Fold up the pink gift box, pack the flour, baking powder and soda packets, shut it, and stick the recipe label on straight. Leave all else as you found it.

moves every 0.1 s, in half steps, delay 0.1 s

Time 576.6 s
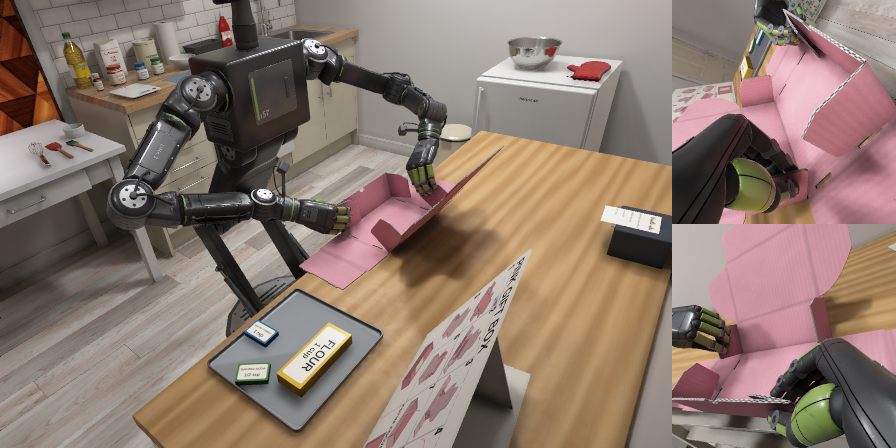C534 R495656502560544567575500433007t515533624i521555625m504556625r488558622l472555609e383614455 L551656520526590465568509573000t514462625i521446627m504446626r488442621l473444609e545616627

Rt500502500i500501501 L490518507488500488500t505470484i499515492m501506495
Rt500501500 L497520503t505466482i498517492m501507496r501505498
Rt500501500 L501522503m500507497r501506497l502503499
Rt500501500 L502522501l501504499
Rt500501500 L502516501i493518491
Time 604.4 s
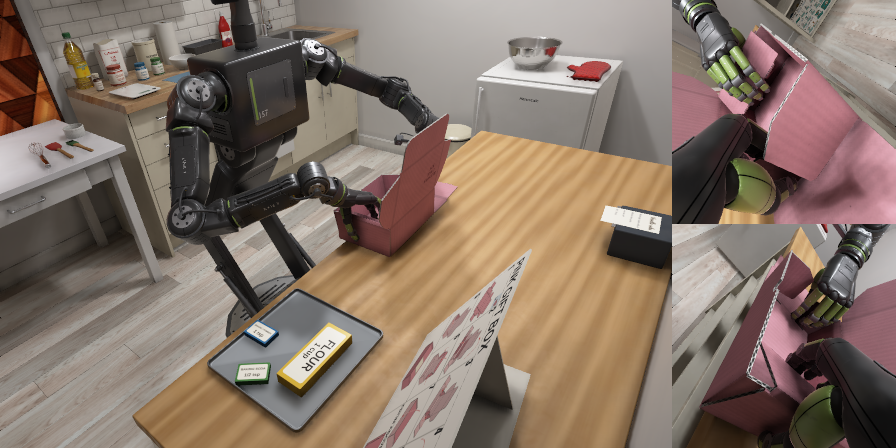C534 R509661486528595487567490574071t515510624i521593625m504599625r487601622l472588609e410633463 L545665522513594470568513572000t514458623i524446626m504447624r487449623l472448609e544619624

R510502487482482486500t501519498i499488500m500494500r501497501
R507502488486492487500t502530494i499481500m500490500r501495501
R506502487490496487500t502532493i499480500m500491500
R506500487493496486500t502532492i499476499m500490500r500497500l500497501 L504536506507500503500
R505498489495496487500t502532492i499476499m500489500r500498500l500496501
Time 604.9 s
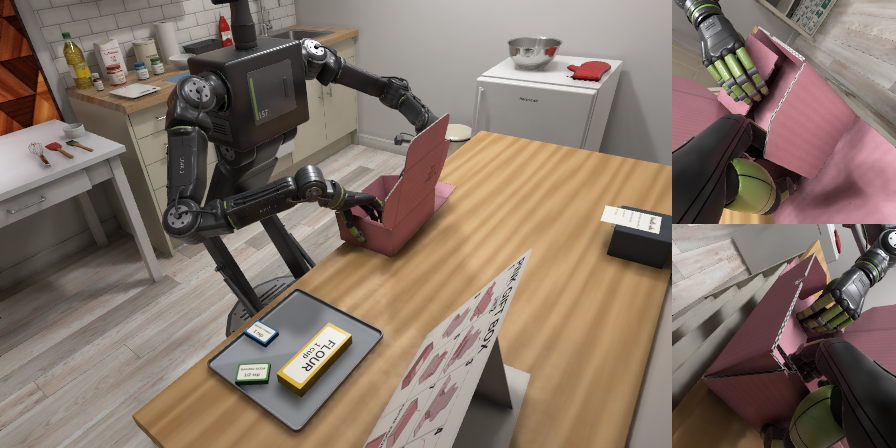C534 R510662483541588478557494582059t516518624i521590625m504593625r488597622l473591609e408633462 L545665522513594470568513572000t514458623i524446626m504447624r487449623l472448609e544619624

R504500491498498490500m500489499r500498500
R501500492500498491500r500497500
R500498491500498491500
R498498490501498492500
R496498489m499488499r500497500
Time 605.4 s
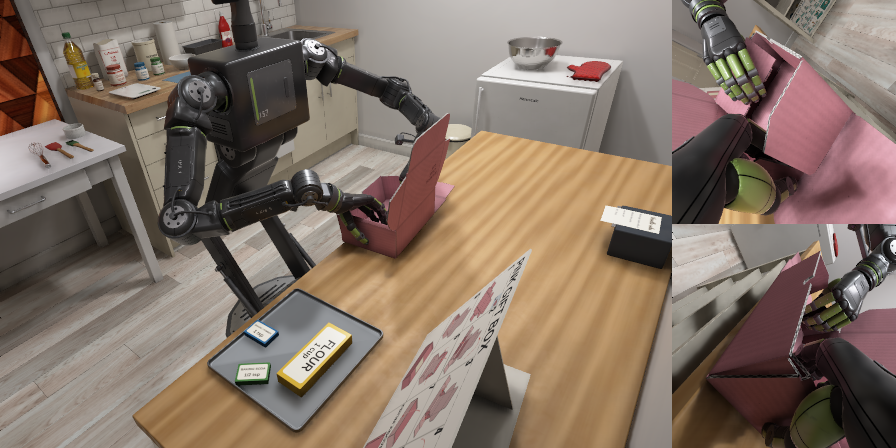C534 R511662481548584474555494583058t515519624i522590625m505594626r488593622l473587610e405633463 L546665522513595470568513572000t514458623i524446626m504447624r487449623l472448609e544619624

R494498489
R493498486
R491500485t504528492i499477499r500497500
R491500485
R490498487
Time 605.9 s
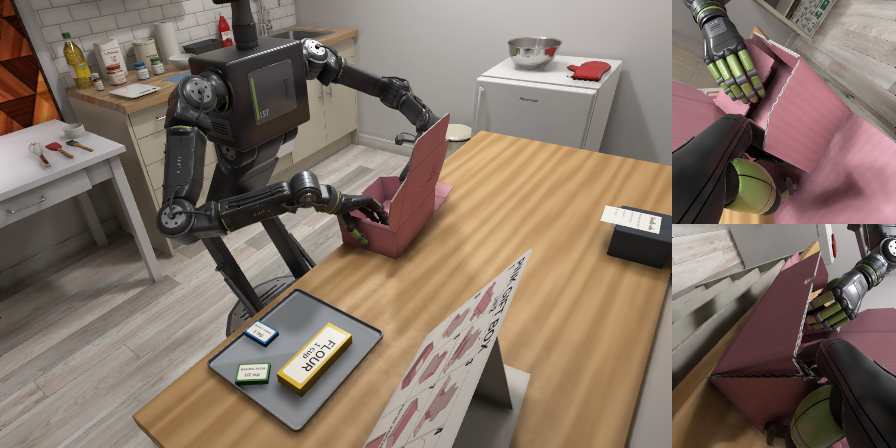C534 R511662480549583475555493583058t514520624i521591625m504595626r488590622l473587610e403633463 L546665522513595470568513572000t514458623i524446626m504447624r487449623l472448610e544619624

R490498487t505527492m499485498r500497499
R491498490i499475498r500496499
hold
Ri499475499r500496500
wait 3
R498500495
R503500497
